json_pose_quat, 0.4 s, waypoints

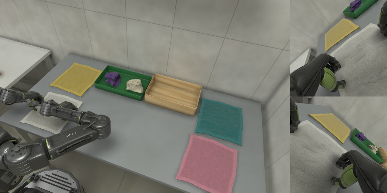R 408 -107 17, 1 1 -100, 100 -1 1, 41, tips 15 16 124, 21 72 126, 4 72 125, -13 71 122, -28 75 110. L 411 103 17, 1 0 -100, -100 1 -1, 40, tips 15 -17 124, 21 -72 125, 4 -72 125, -13 -70 122, -28 -75 109. Base. Camera -123 -739 972, 64 18 -74, 31 -95 3
{"right": {"position": [0.408, -0.107, 0.017], "rotation": [0.001, 0.712, 0.703, 0.009], "gripper": 0.041, "thumb": [0.015, 0.016, 0.124], "index": [0.021, 0.072, 0.126], "middle": [0.004, 0.072, 0.125], "ring": [-0.013, 0.071, 0.122], "little": [-0.028, 0.075, 0.110]}, "left": {"position": [0.411, 0.103, 0.017], "rotation": [0.003, -0.704, 0.711, -0.004], "gripper": 0.040, "thumb": [0.015, -0.017, 0.124], "index": [0.021, -0.072, 0.125], "middle": [0.004, -0.072, 0.125], "ring": [-0.013, -0.070, 0.122], "little": [-0.028, -0.075, 0.109]}, "base": [0.000, 0.000, 0.000]}

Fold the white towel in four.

{"right": {"position": [0.408, -0.108, 0.014], "rotation": [0.001, 0.712, 0.703, 0.008], "gripper": 0.033, "index": [0.021, 0.063, 0.126], "middle": [0.004, 0.065, 0.125], "ring": [-0.013, 0.061, 0.122], "little": [-0.028, 0.068, 0.110]}, "left": {"position": [0.411, 0.103, 0.014], "rotation": [0.002, -0.704, 0.711, -0.002], "gripper": 0.027, "thumb": [0.015, -0.023, 0.124], "index": [0.021, -0.063, 0.126], "middle": [0.004, -0.064, 0.125], "ring": [-0.013, -0.061, 0.121], "little": [-0.028, -0.067, 0.109]}}
